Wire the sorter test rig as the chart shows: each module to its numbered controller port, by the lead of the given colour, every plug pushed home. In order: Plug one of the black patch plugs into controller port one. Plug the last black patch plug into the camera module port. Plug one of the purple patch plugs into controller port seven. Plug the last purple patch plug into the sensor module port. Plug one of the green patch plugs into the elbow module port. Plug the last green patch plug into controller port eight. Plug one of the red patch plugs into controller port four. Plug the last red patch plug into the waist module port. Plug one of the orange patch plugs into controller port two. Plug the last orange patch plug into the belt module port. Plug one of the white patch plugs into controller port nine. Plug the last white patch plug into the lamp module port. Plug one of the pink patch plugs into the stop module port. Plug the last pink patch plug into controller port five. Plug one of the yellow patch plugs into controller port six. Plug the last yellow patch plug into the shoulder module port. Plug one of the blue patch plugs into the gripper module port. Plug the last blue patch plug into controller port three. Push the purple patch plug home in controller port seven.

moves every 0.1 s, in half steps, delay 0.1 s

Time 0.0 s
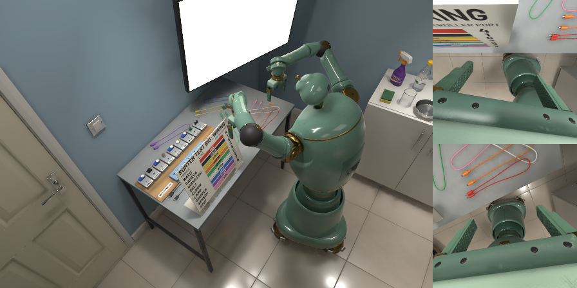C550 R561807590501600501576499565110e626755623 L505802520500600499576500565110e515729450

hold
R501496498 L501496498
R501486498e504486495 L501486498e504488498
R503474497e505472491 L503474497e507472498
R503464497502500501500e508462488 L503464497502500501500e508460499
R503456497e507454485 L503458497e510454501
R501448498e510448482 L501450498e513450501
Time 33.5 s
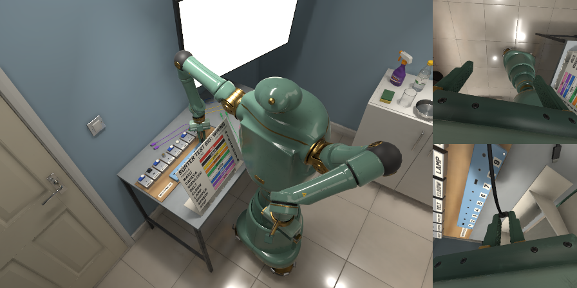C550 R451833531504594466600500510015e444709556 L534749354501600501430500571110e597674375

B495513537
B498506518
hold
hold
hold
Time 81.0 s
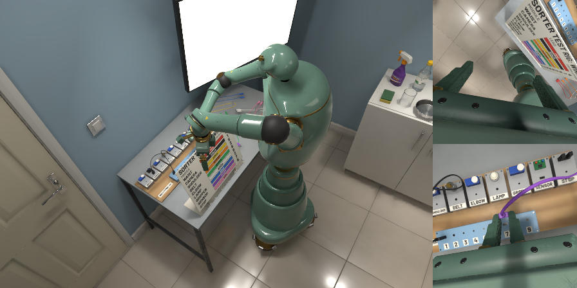C550 R431840542462588530560499580015e487769588 L469749440501600500503500600110e529674407

R524564478
R522548484
R514528491
hold
R501500498
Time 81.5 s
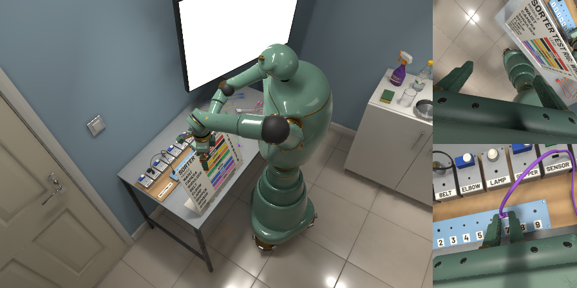C550 R435853538460587530559499581015e490777581 L469749440501600500503500600110e529674407

hold
hold
hold
R500504497499500502500
R501508496497502503500
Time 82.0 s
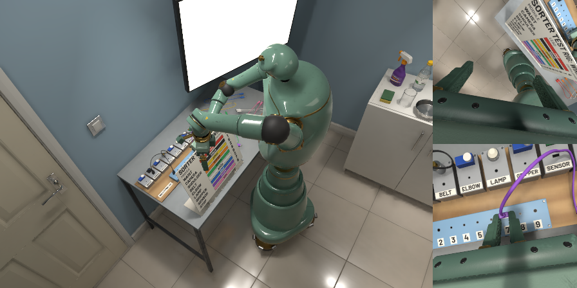C550 R435853538460587530559500581015e490777580 L469749440501600500503500600110e529674406

R503512497
R501512498
R500514500
R500514500
R500512500
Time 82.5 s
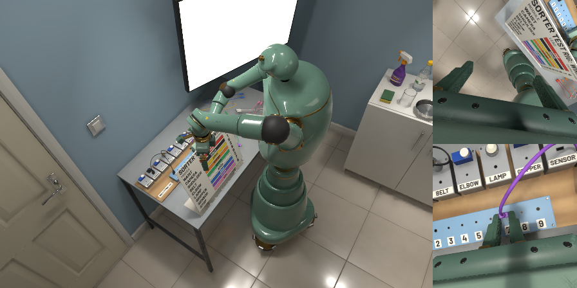C550 R435857537459586529559501580015e491779579 L469749440501600500503500600110e529674406

R500510500
R500510500
hold
hold
R500510500
R500514500
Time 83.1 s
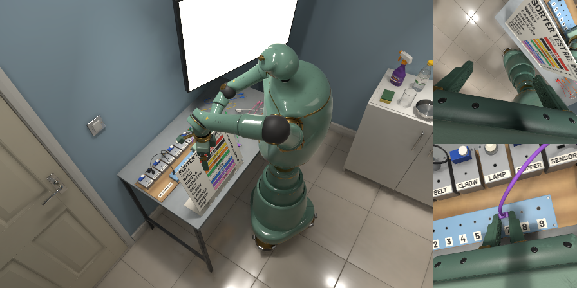C550 R436858537459586530560501580015e492780578 L469749440501600500503500600110e529674406

R500518500
R500518500
hold
hold
hold
